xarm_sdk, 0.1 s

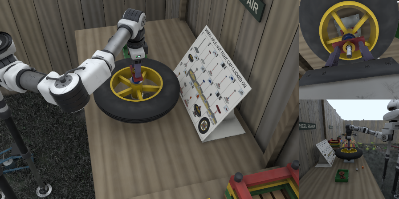R 712 24 1022, 0 1 -100, -4 100 1, 54. Base. Camera 577 -919 1823, 14 69 -71, 98 -19 1
arm.set_servo_cartesian([712.0, 24.4, 1021.7, 179.7, 0.2, -177.5])
arm.set_gripper_position(416)
base.move(0.0, 0.0, 0.0)

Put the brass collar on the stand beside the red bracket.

arm.set_servo_cartesian([712.0, 24.3, 1024.8, 179.6, 0.3, -177.5])
base.move(-0.1, 0.0, 0.0)
